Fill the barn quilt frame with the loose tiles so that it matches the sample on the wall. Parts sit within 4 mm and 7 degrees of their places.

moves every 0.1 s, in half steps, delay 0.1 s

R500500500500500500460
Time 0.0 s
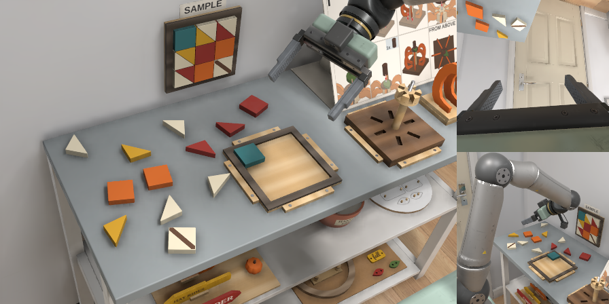C545 R539637416442556441575508434110e617563383

R498500498500500500460
R496502496500502498460
R485504494501506492485
R474508487505512487500
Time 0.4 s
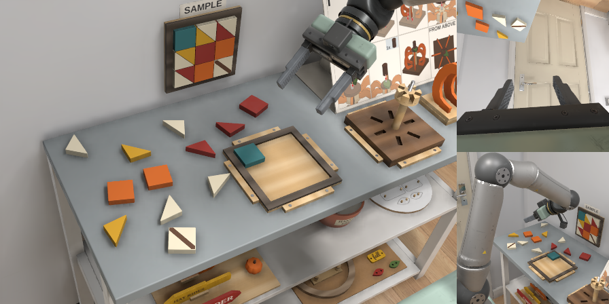C545 R538638415442557442574507433063e617563383

R464516480506516483500
R457524476506518479500
R451536477506520477500
R451546475508522477500
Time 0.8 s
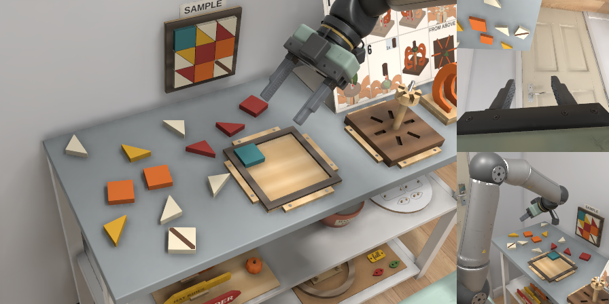C545 R528643410445569453564499423062e616562379

R453556475508524479500
R453566477508524479500
R451576477508524479500
R451584475508524481500
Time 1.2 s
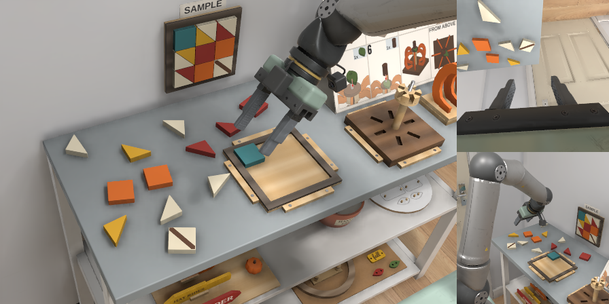C545 R519655406449579465551494414062e612563379

R453590475508526481500
R453594475508526481500
R453596475508526483500
R453594477508526483500
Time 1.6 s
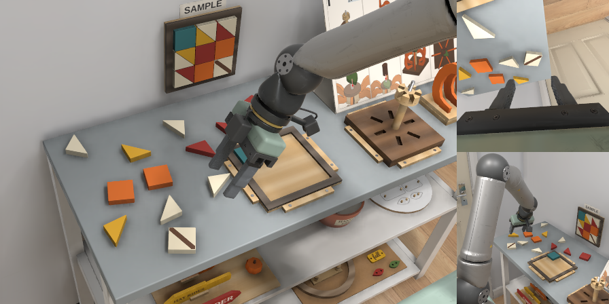C545 R508676400456587478533493406062e600567382

R453586477510526483500
R453576477510526483500
R459560478511524487500
R466544484509520489500
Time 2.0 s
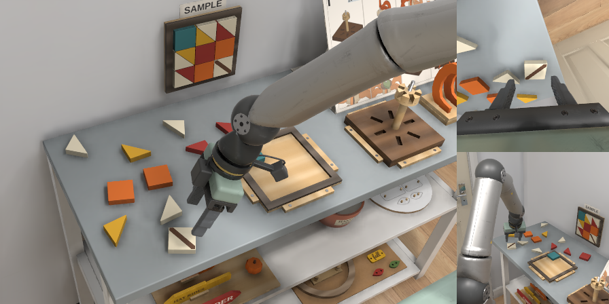C545 R498694395464593492513497401062e582575378

R477526488505512493500
R489514495504506496500
R496504500
R498500498500502500500
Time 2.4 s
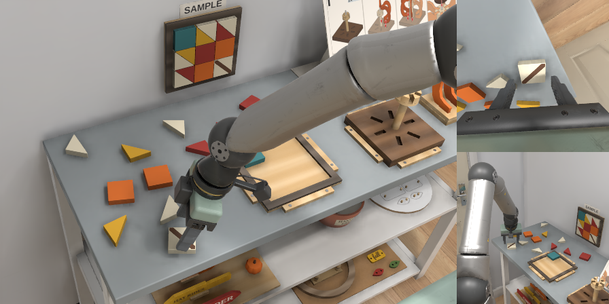C545 R494699393469595498505500400062e573579371

R500500500
hold
hold
R500510500
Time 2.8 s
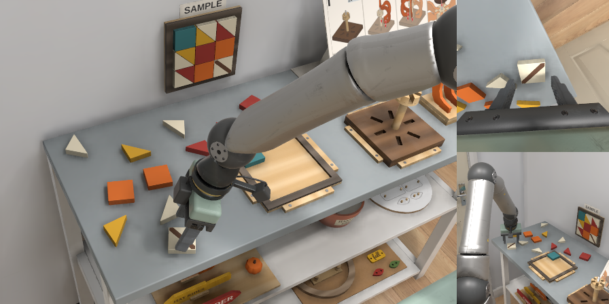C545 R494699392468595498504500400062e573580370

R496522500
R496528500
R498522500
R498512500
